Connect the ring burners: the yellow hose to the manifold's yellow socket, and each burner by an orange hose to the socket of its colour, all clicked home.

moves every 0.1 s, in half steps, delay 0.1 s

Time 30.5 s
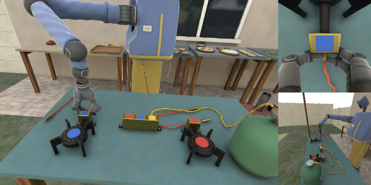C531 R434633406500600501401500512009t500483657i515515660m485514660e365503476

hold
Rt500519488i500483491m500483491
R504496501t500509494i500492495m500493495
Rt500497500i500504499m500505499
Rt500493501i500508500m500509500
Rt500492502i500508501m500509501
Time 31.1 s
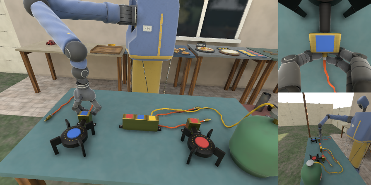C531 R434633406500600501401500512011t500482658i515517660m485515659e365503476

Rt500494501i500507501
Rt500498500m500502500
R500486502t500498500i500506500m500502500
R499464502m500502500
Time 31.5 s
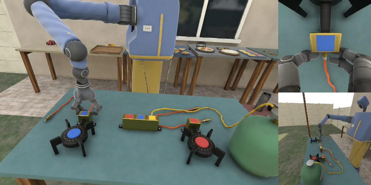C531 R434633406500600501401500512027t500475659i515525660m485524660e365503476

R486448503490500502500
R461442508471502509500
R445450510454502516500i500499500e437494592
R443470512445502518500i500497500e435514601
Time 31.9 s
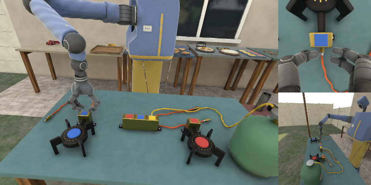C531 R430624406497600491401498512031t500473659i515529660m485525660e359500484

R449484511439504519500e442528597
R447494509437504522500
R442496508442506523500
R421496507471508516500
